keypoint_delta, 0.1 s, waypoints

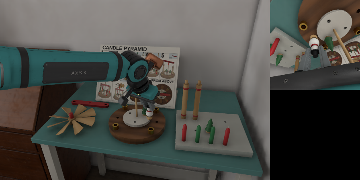R 38 461 707, 26 90 34, -80 0 60, 22. Camera 1394, -2 48 88, 100 4 0

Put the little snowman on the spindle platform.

R457497510498499495537500476
